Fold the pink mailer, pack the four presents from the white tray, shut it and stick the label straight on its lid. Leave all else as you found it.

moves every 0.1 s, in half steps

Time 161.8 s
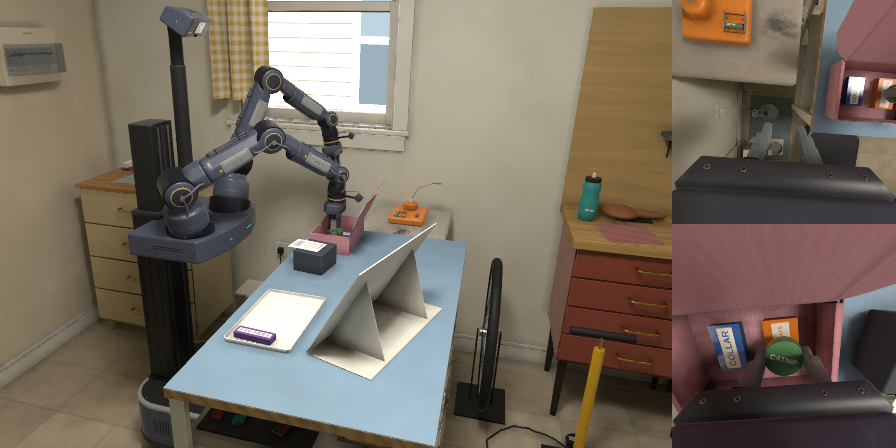C520 R499679724499600500473499404050e442578688 L501640802520598494471500404034e434539770

R497540499501500497513
R497520499
R497504499500500500500
hold
hold
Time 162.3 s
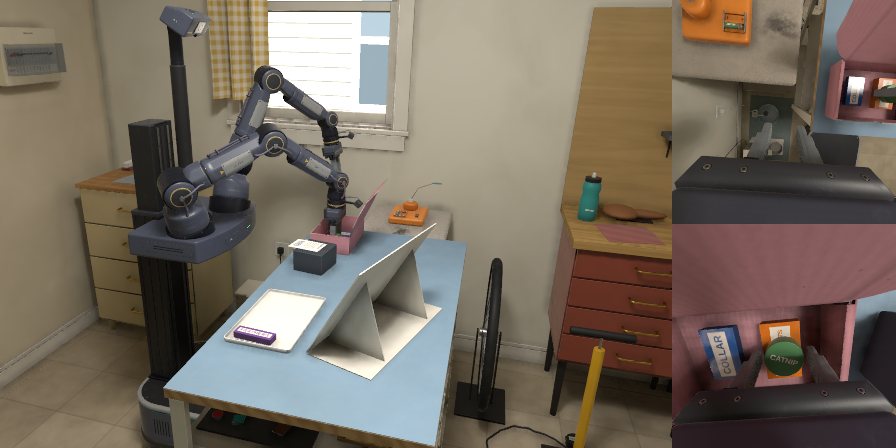C520 R499683724500600500473500404063e444581689 L501640802520598494471500404034e434539770

hold
R497444493
R493390485
R489362470501502497500e463416457
R480374450499502498500
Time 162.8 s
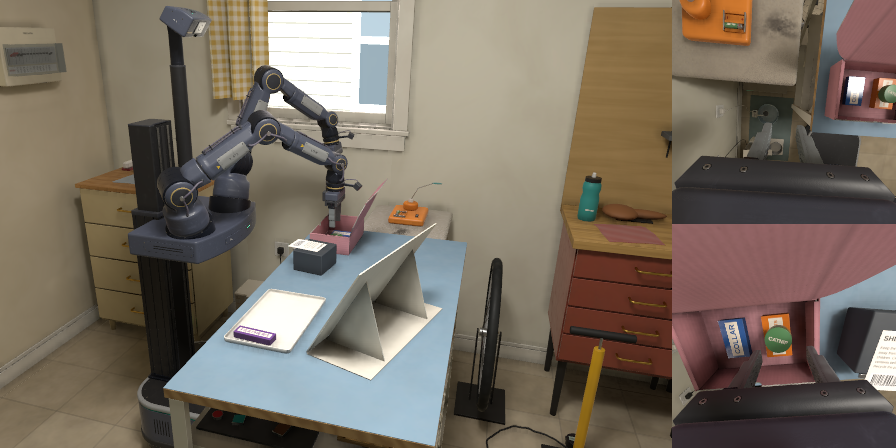C520 R498662720501600500472500404063e439570685 L501640802520598494471500404034e434539770

R477384429498502496500
R474394418
R470402404499502498500
R465418397499502498500
R463440383498502495500
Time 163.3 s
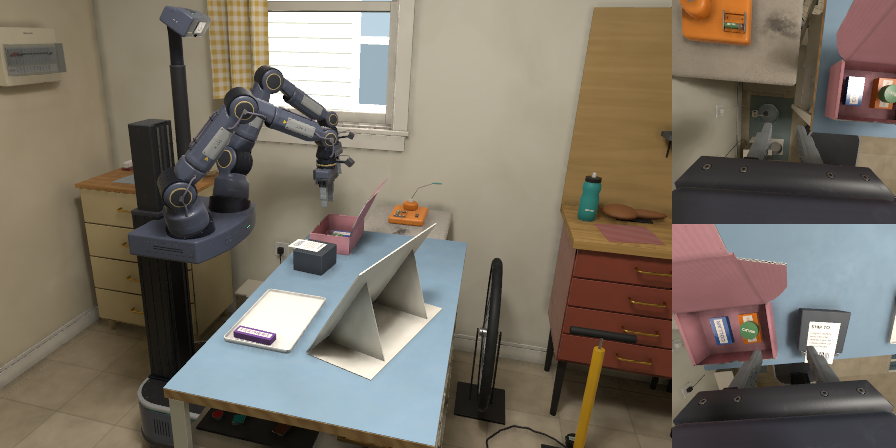C520 R491637697504600499471500404063e424550668 L501640802520598494471500404034e434539770

R458466374498502495500
R457486366496504495500
R457494366498504495486
R457498370498502495500
R456498368498502495500
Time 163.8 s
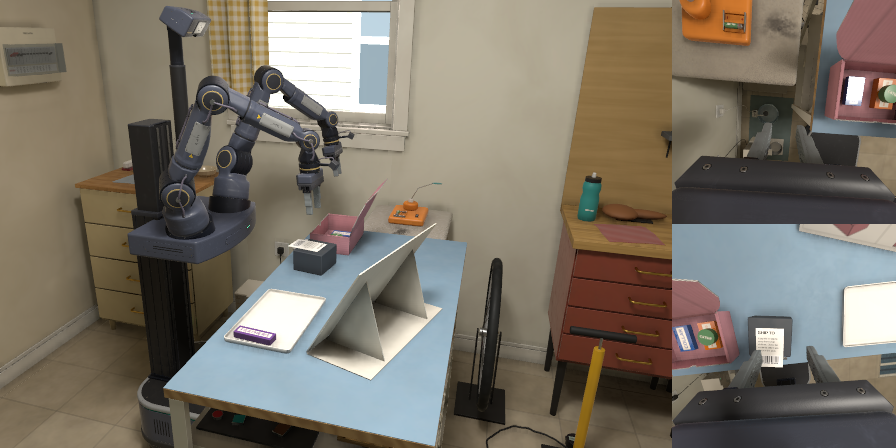C520 R480635664509600497469500405063e408541650 L501640802520598494471500404034e434539770

R456498368498504495500
R456498364498504495500
R457500366498502495500
R457500366498502495500
R457498370498504495500
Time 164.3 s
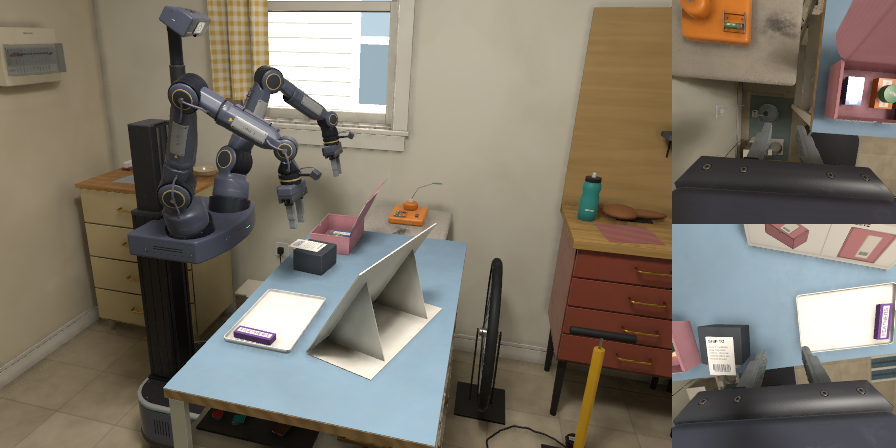C520 R469635630514599495467500406049e393538637 L501640802520598494471500404034e434539770

R457498366498504495500
R457498370498502495500
R457500370498502495500
R458504368495504494500
R459514369495504494500
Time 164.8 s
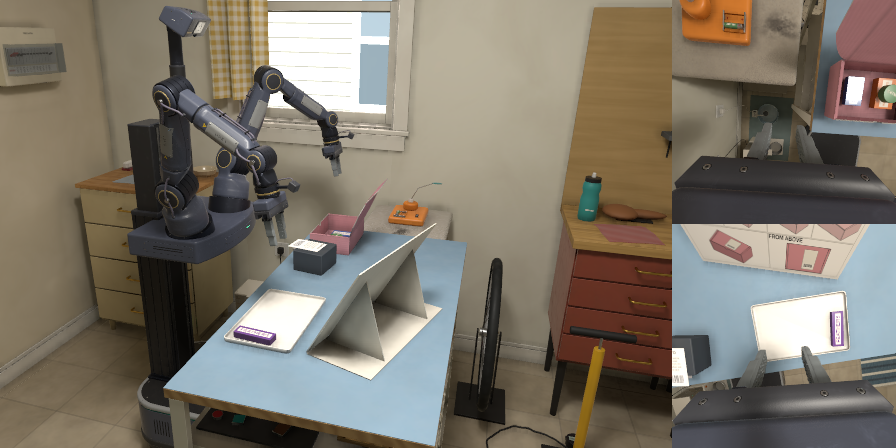C520 R458635596519598492464500407049e385539630 L501640802520598494471500404034e434539770

R461540379498504495500
R462568392498502496500
R470592408498502496500
R473606420498502496500
R477612429498502495500
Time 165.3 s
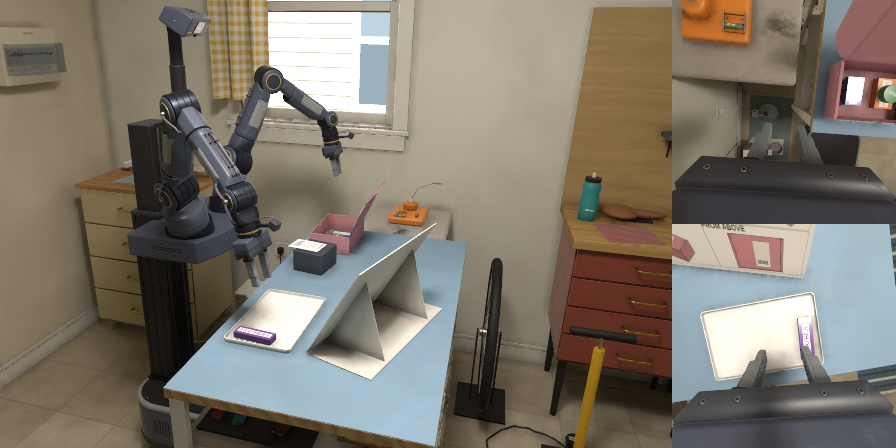C520 R450656571522597492462501407049e392547619 L501640802520598494471500404034e434539770

R476612432
R482592445497500497500
R486568460
R494534481
hold
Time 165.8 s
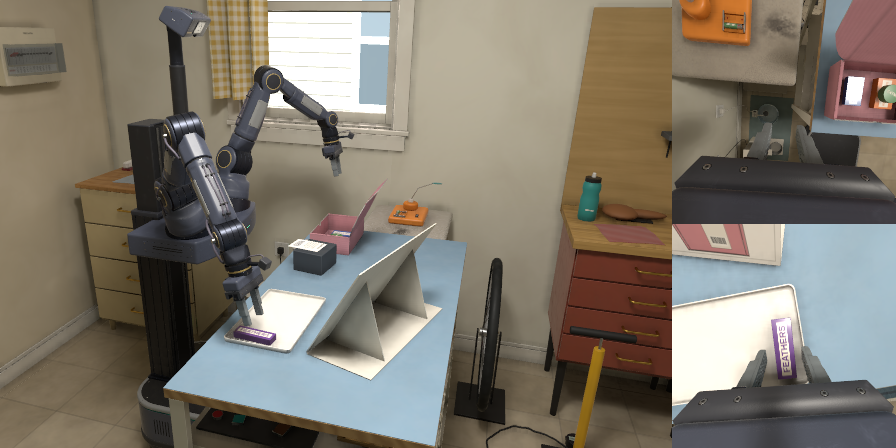C520 R446674560524597490462500407049e397560606 L501639802520598494471500404034e434539770

hold
hold
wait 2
R499498503
R500498504
hold
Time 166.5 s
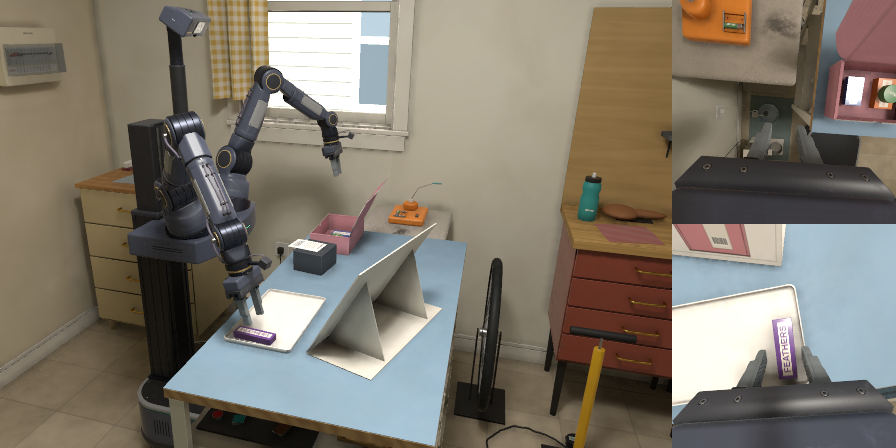C520 R446674561524597490462500407049e397559606 L501639802520598494471500404034e434539770

hold
hold
R496528502
R495554502500498500500
R496560502
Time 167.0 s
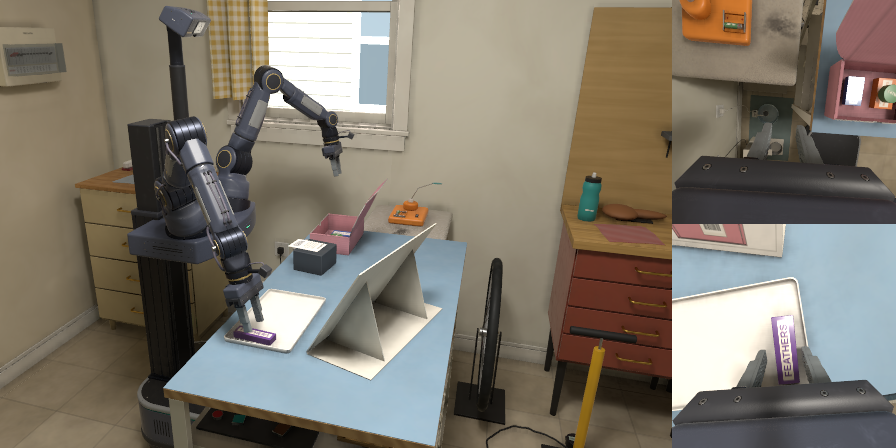C520 R446681561523597490463500407049e399563604 L501640802520598494471500404034e434539770

R499538498499498498500
R500518500
hold
hold
R498498501500500500472
hold
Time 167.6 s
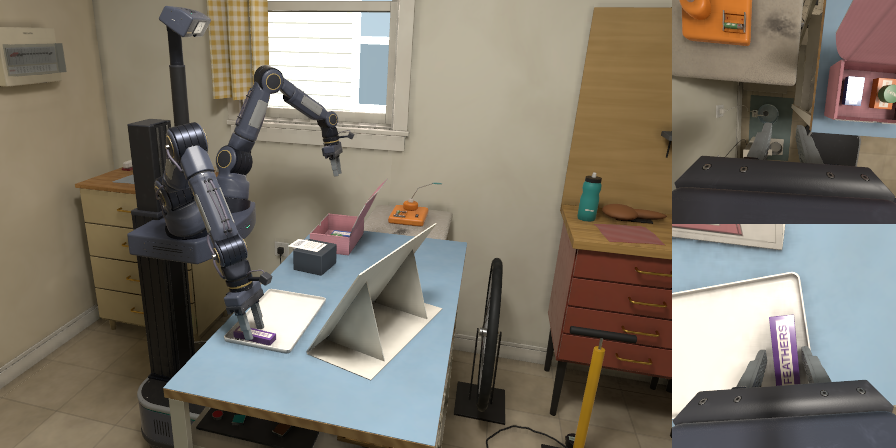C520 R446685561524597490463500407049e400566601 L501639802520598494471500404034e434539770

hold
hold
hold
hold
R498496501
R498478501
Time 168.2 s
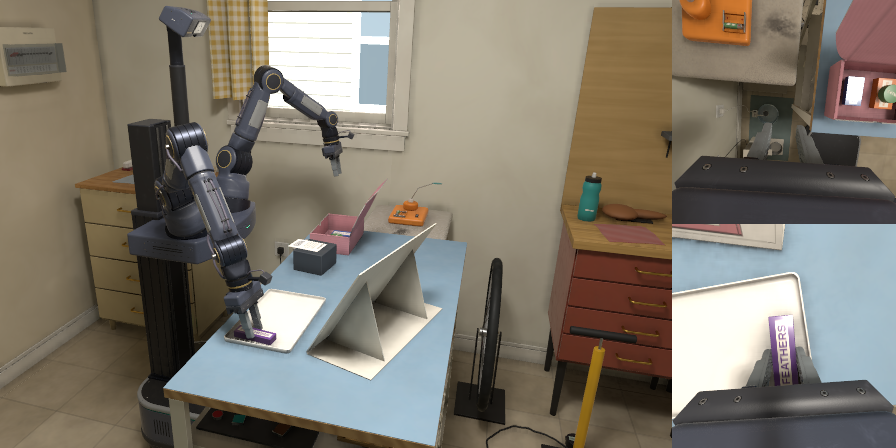C520 R446685561524597490463500407033e400566601 L501640802520598494471500404034e434539770

R498462501
R498466501
R499486503
hold
hold
